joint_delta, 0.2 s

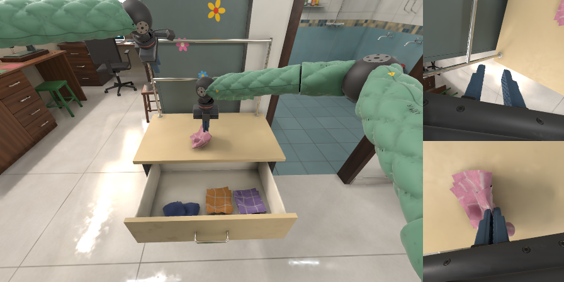R joints 98 22 -107 90 -83 74 -115, 825 30 877, 2 2 -100, 3 -100 -2, 3. L joints 117 46 -105 103 77 -71 -28, 886 226 1150, 59 2 -81, -81 -2 -59, 28. Torso joints 592. Base. Head 0 39. Camera 151 3 1361, 77 0 -64, 0 -100 0

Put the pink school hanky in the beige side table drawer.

R517506501519500494519501 B500500500
